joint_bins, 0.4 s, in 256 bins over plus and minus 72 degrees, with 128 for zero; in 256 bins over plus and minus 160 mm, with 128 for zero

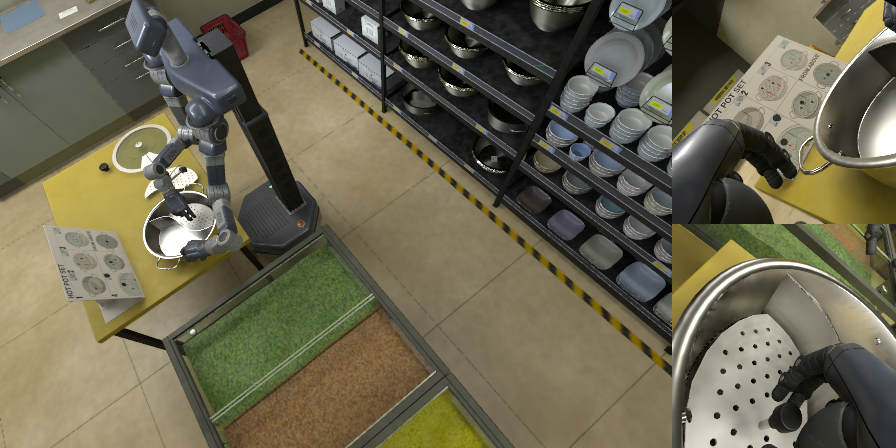R joints -35 20 -7 85 25 -78 -41, 358 138 836, 0 -4 -100, 9 99 -4, 36, tips 14 22 124, 24 74 125, 5 73 125, -10 42 58, -21 40 53. L joints 26 27 50 85 47 -115 -98, 417 415 920, 46 -18 -87, -63 62 -46, 36, tips 15 -21 124, 24 -72 125, 6 -72 125, -10 -40 66, -21 -39 60. Torso joints 620. Base. Camera 159 1300 2163, -18 -45 -88, -80 59 -13

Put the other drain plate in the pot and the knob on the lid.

132 135 130 143 129 107 134 163 128 125 128 128 129 128 128 130 129 128 127 129 128 128 129 127 127 128 129 129 128 129 96 128 128 128 128 128 128 128 128 128 128 128 128 128 128 128 128 128 128 128
